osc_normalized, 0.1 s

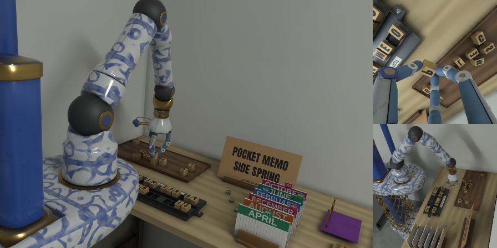R 485 78 100, 3 8 -100, 97 23 5, 21, tips 0 -35 147, 9 5 146, -8 5 147. Base. Camera -536 -602 611, 84 46 -30, 51 -86 10

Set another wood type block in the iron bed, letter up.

[-0.117, -0.116, 0.007, 0.009, 0.010, -0.076, 0.92, 0.000, 0.000, 0.000, 0.000, 0.000, 0.000, 0.000, 0.000, 0.000, 0.000, 0.000, 0.000]
